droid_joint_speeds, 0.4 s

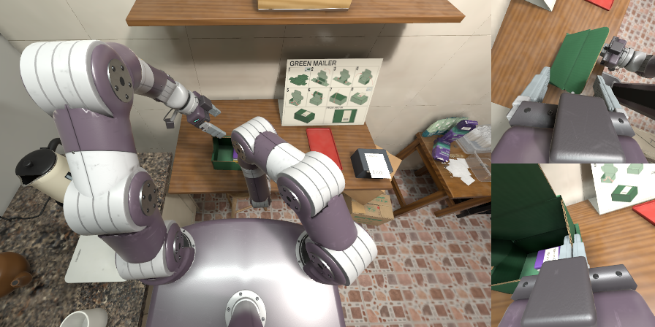R joints -37 50 42 106 39 -91 15, 461 -62 101, 97 -5 -22, -7 -100 -7, 6. L joints 4 18 14 105 -129 -47 61, 469 95 268, 17 -55 -82, -97 -23 -5, 86. Torso joints 843. Base. Head 0 60. Camera 8 1 792, 50 0 -87, 0 -100 0

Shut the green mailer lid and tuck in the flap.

[-0.01, 0.00, 0.00, 0.00, 0.01, 0.00, 0.00, 0.96, -0.40, 0.48, -0.25, -0.60, -0.52, -0.39, 0.50, 0.04, 0.000, 0.000, 0.000, 0.000, 0.00, 0.00]
